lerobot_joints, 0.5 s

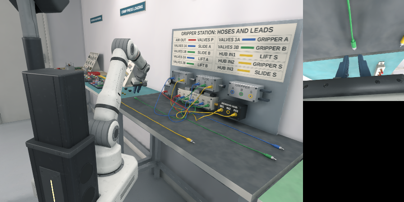R joints -6 30 85 30 47 -63, 711 146 61, 31 39 -87, -78 62 0, 21. Torso joints 345. Base. Camera -528 -422 408, 90 32 -30, 34 -94 2
{"j1.pos": -5.8, "j2.pos": 30.3, "j3.pos": 85.4, "j4.pos": 29.5, "j5.pos": 46.6, "j6.pos": -63.0, "grip.pos": 19, "t1.pos": 344.7, "forward.pos": 0.0, "left.pos": 0.0, "turn_left.pos": 0.0}

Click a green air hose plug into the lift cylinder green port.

{"j1.pos": -5.5, "j2.pos": 31.8, "j3.pos": 85.8, "j4.pos": 31.7, "j5.pos": 46.5, "j6.pos": -67.9, "grip.pos": 19, "t1.pos": 344.7, "forward.pos": 0.0, "left.pos": 0.0, "turn_left.pos": 0.0}
